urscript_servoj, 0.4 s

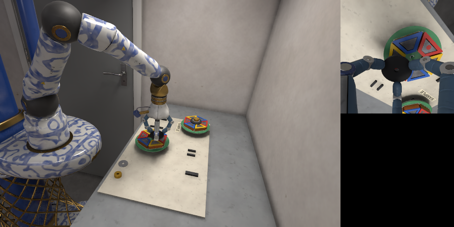R joints 25 32 56 111 -33 55 -56, 459 134 97, 0 0 -100, -21 98 0, 48, tips 0 -33 136, 27 16 135, -27 16 135. Torso joints 525. Base. Camera 624 -524 561, -15 87 -47, 97 21 8
servoj([0.4377, 0.5575, 0.9746, 1.9315, -0.5712, 0.9557, -0.9688])
rq_move(168)
set_thumb([0.000, -0.033, 0.136])
set_index([0.027, 0.016, 0.135])
set_middle([-0.027, 0.016, 0.135])
set_torso([0.525])
set_base([0.000, 0.000, 0.0000])

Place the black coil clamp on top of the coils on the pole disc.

servoj([0.3751, 0.5340, 0.9810, 1.9920, -0.5597, 0.9154, -0.8824])
rq_move(195)
set_thumb([0.000, -0.018, 0.129])
set_index([0.011, 0.005, 0.125])
set_middle([-0.011, 0.005, 0.126])
set_base([0.000, 0.000, -0.0001])
